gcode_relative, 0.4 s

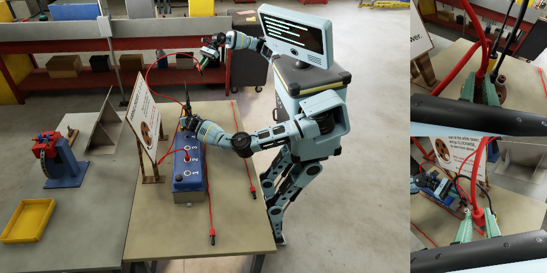R 494 -401 387, 58 51 -63, 66 -75 0, 22. L 591 -172 180, 24 -89 -39, -97 -26 0, 15. Base. Camera 524 1100 1083, -3 -77 -64, -100 5 -1

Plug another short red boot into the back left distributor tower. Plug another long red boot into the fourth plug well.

T1 G91 G1 X0.0 Y0.0 Z0.0 A0.0 B0.0 C0.0 S0.6
T2 G91 G1 X0.2 Y0.3 Z-6.0 A0.0 B0.0 C0.0 S0.0
